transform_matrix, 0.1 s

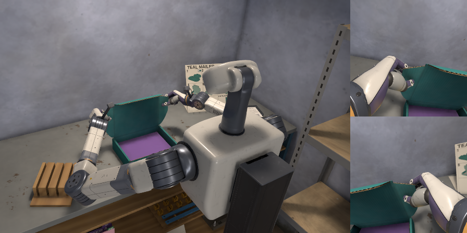R 735 -184 1046, 41 70 -58, 91 -37 19, 3, tips 15 37 125, 23 56 125, 6 54 126, -10 40 66, -21 40 59. L 737 134 1044, 38 -71 -59, -92 -35 -18, 2, tips 15 -35 125, 24 -53 125, 6 -52 126, -10 -40 66, -22 -39 60. Base. Camera -527 625 1923, 69 -49 -54, -53 -84 8
right matrix: 0.078 0.910 0.406 0.735 0.609 -0.366 0.704 -0.184 0.790 0.193 -0.583 1.046; gripper: 0.003; thumb: 0.015 0.037 0.125; index: 0.023 0.056 0.125; middle: 0.006 0.054 0.126; ring: -0.010 0.040 0.066; little: -0.021 0.040 0.059
left matrix: 0.077 -0.920 0.384 0.737 -0.614 -0.348 -0.709 0.134 0.786 -0.181 -0.592 1.044; gripper: 0.002; thumb: 0.015 -0.035 0.125; index: 0.024 -0.053 0.125; middle: 0.006 -0.052 0.126; ring: -0.010 -0.040 0.066; little: -0.022 -0.039 0.060
base: 0.000 0.000 0.000

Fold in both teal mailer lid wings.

right matrix: 0.180 0.858 0.481 0.731 0.589 -0.486 0.646 -0.183 0.788 0.167 -0.593 1.046; gripper: 0.001; thumb: 0.016 0.038 0.124; index: 0.023 0.053 0.125; middle: 0.006 0.052 0.125; little: -0.022 0.039 0.059
left matrix: 0.180 -0.866 0.467 0.732 -0.594 -0.474 -0.650 0.130 0.784 -0.161 -0.599 1.043; gripper: 0.000; thumb: 0.017 -0.053 0.118; index: 0.022 -0.044 0.122; middle: 0.005 -0.047 0.121; ring: -0.010 -0.040 0.063; little: -0.021 -0.039 0.057
